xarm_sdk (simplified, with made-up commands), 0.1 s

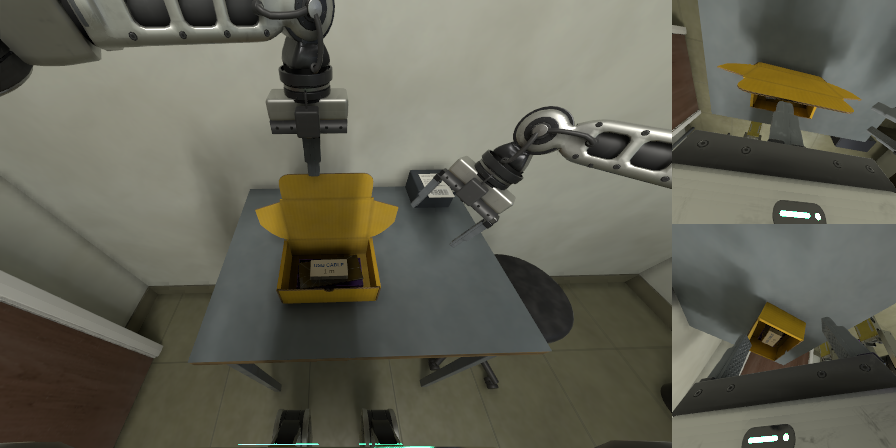R 432 -207 971, 0 44 -90, -72 -62 -31, 100. L 462 39 1079, -1 0 -100, 3 -100 0, 0. Base. Head 0 48. Camera 119 -1 1309, 67 0 -74, 0 -100 0
right.set_servo_cartesian([432.1, -207.5, 971.2, -161.2, 18.6, -42.9])
right.set_gripper_position(771)
left.set_servo_cartesian([462.3, 38.7, 1078.7, -179.9, 0.6, 1.5])
left.set_gripper_position(0)
base.move(0.0, 0.0, 0.0)
head.move(-0.1, 47.9)

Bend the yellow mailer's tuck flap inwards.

right.set_servo_cartesian([434.1, -212.1, 973.0, -161.6, 20.0, -44.0])
left.set_servo_cartesian([463.4, 37.8, 1076.2, -180.0, 0.4, 1.5])
left.set_gripper_position(4)
base.move(0.1, 0.0, 0.0)
